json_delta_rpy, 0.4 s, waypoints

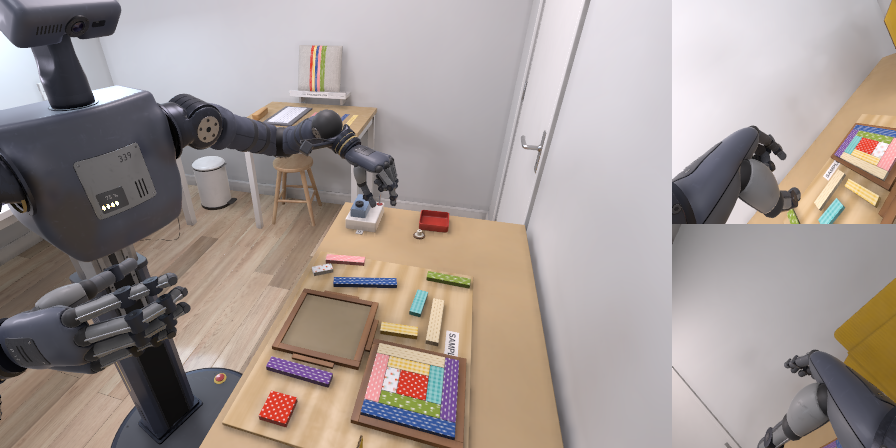R 494 -166 482, 10 99 5, 96 -11 26, 96, tips 15 -12 123, 21 106 124, 4 106 125, -13 107 122, -28 104 102. L 491 379 321, 39 -2 -92, -92 10 -39, 28, tips 15 -17 124, 15 -76 125, 6 -44 75, -10 -40 66, -22 -39 60. Base. Camera 860 -313 751, -50 69 -53, 82 57 -3

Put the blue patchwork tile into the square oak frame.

{"right": {"position": {"x": 0.1, "y": -0.1, "z": -0.1}}, "left": {"position": {"x": -26.3, "y": 16.4, "z": -103.0}, "rotation": {"roll": 11.9, "pitch": 9.4, "yaw": -19.5}, "thumb": {"thumb_x": -0.3, "thumb_y": 0.0, "thumb_z": 0.2}, "index": {"index_x": 0.5, "index_y": 0.1, "index_z": 0.2}, "middle": {"middle_x": 0.0, "middle_y": 0.0, "middle_z": 0.1}, "ring": {"ring_x": 0.0, "ring_y": 0.0, "ring_z": 0.6}, "little": {"little_x": 0.2, "little_y": 0.0, "little_z": 0.1}}, "base": {"forward": -0.2, "left": 0.0, "turn_left": 0.0}}
